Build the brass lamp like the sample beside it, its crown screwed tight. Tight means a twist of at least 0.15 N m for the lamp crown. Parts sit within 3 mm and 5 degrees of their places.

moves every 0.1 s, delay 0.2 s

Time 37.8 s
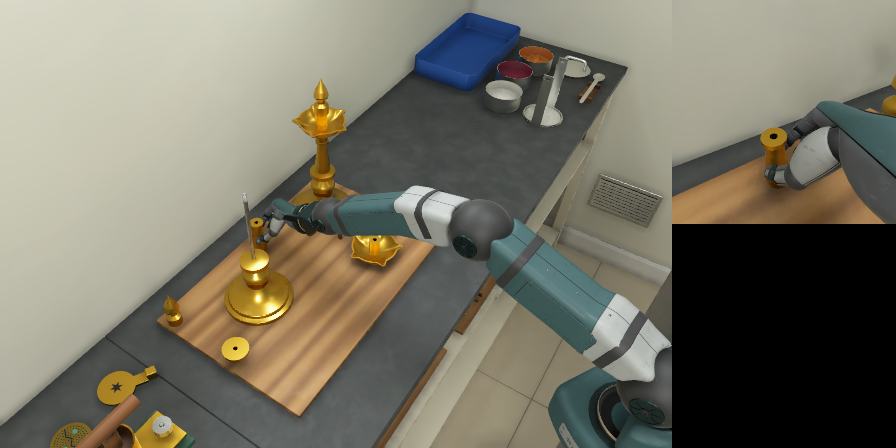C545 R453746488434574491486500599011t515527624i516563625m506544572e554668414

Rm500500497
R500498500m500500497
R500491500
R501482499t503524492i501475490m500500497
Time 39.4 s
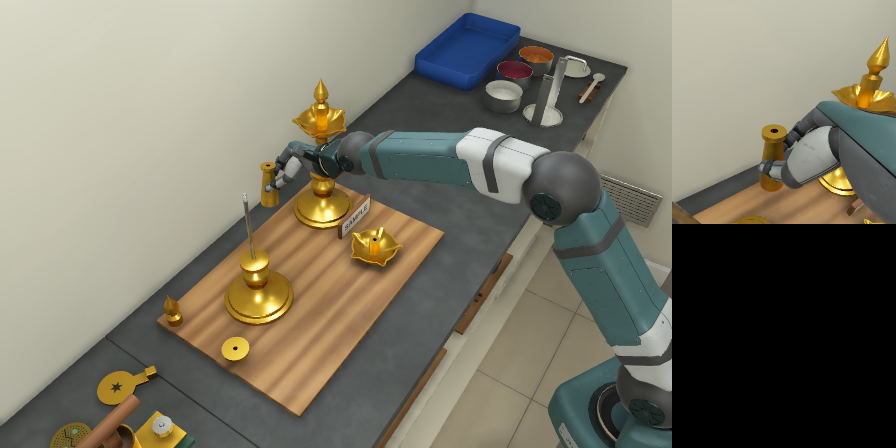C545 R466690473434574490484500599011t525528624i516563625m507545563e574629396

R492453472500496500500
R485460469500495500500
R477472467500494500500
R474483468500494500500
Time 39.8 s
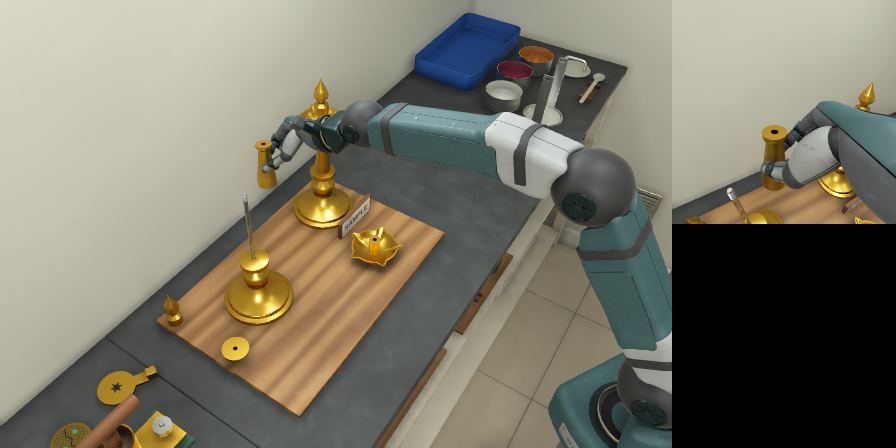C545 R464670462435574486479500598011t521528624i515563625m507545563e578624390

R480494477500495500500
R489500487t498524492
R497502494
hold
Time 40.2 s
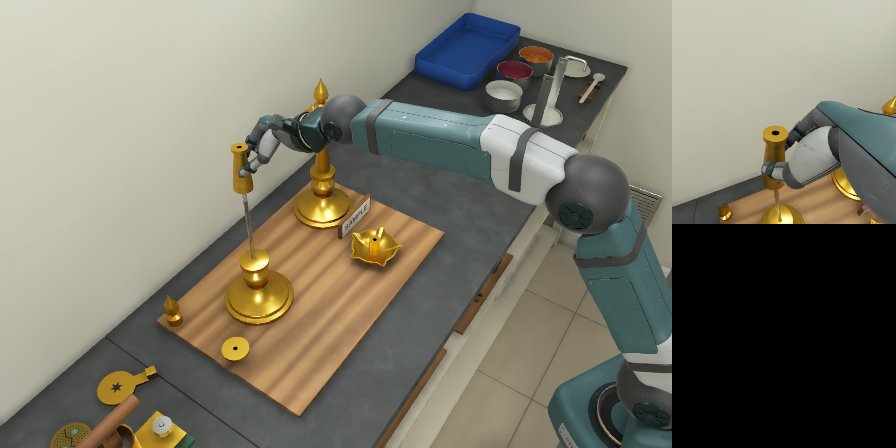C545 R456667452436574482472500596011t520528624i515563625m507545563e575625388

hold
hold
hold
R501499500
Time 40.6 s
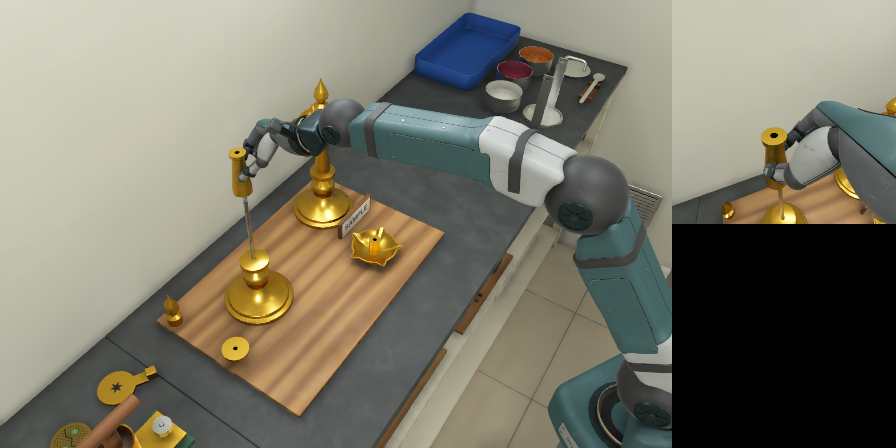C545 R456667451436574481472500596011t517528624i515563625m507545563e575625387

R501501501
R501503502
R501505502
R501505500
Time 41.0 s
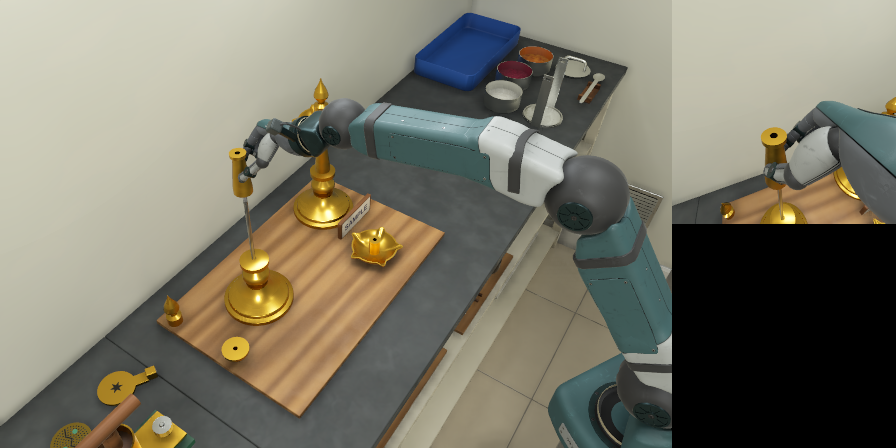C545 R456668452436574481472500596011t517528624i515563625m507545563e575625388

R501504499
R501504499
R501505500
R500505500
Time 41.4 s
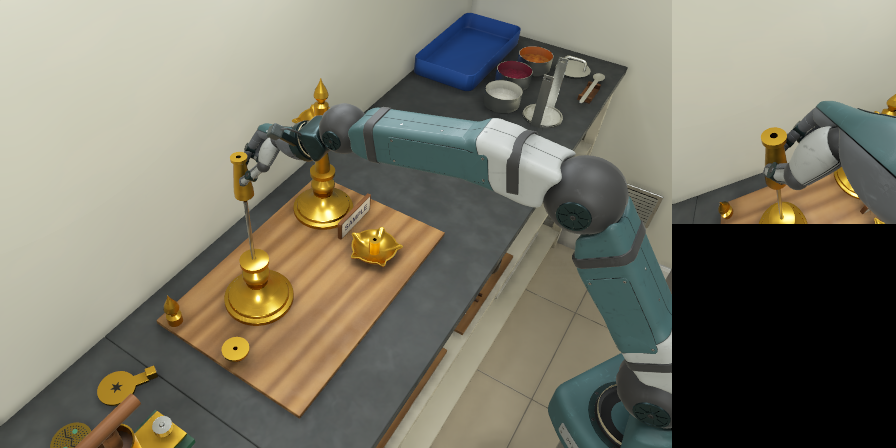C545 R456671452436574481472500596011t517528624i515563625m507545563e575625388

R500504500t500524491i504476490
R501504499
R501504499
R501504500
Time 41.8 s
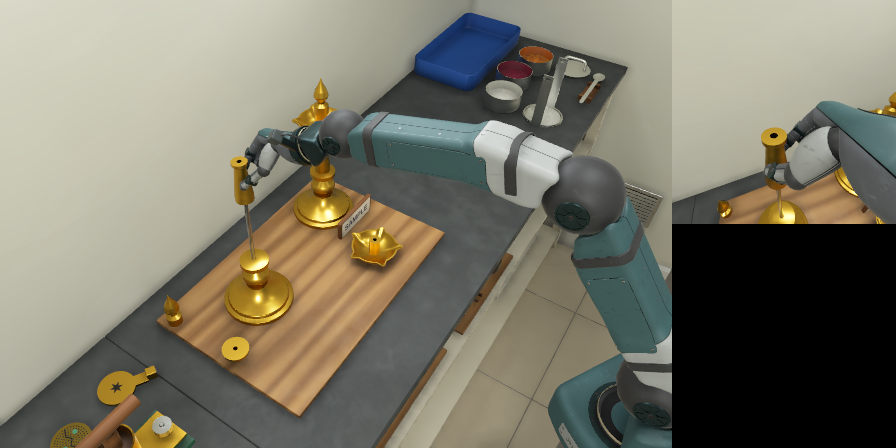C545 R456673452436574481472500596011t516527624i515563625m507545563e575625388

R500504500
R501504500
hold
hold
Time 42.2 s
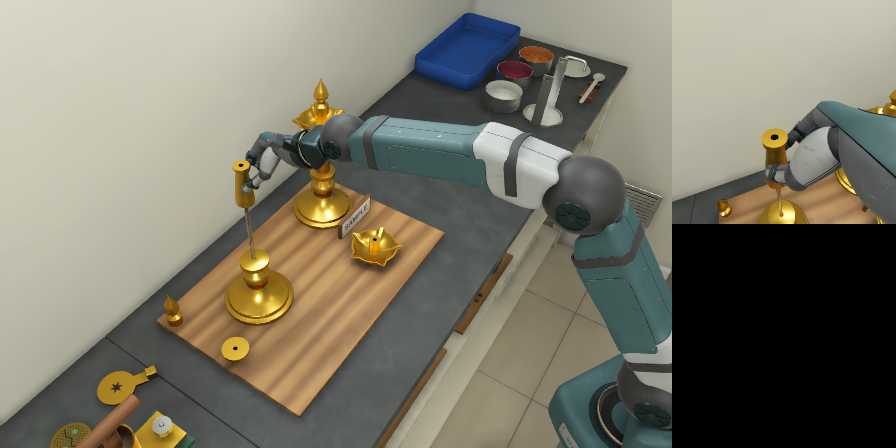C545 R456676452436574481472500596012t515527624i515563625m507545563e575625388

R501497500
hold
hold
R501503500
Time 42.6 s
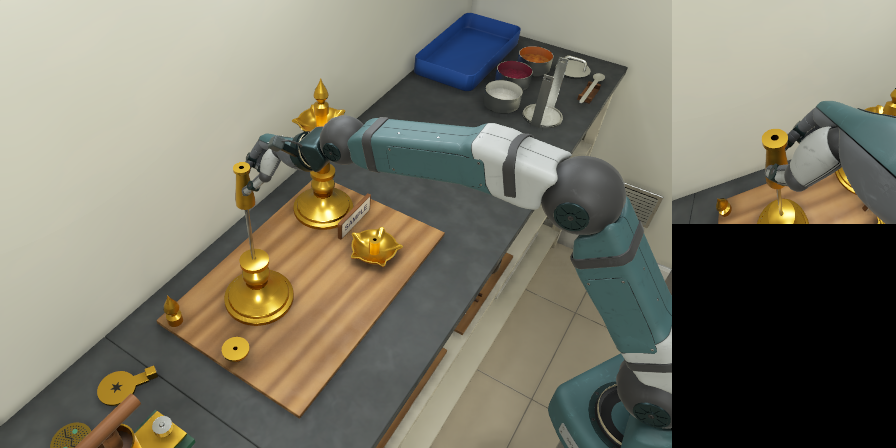C545 R456676452436574481472500596012t514527624i515563625m507545563e575625388

R501510499
R500521499
R500530499
R500535500
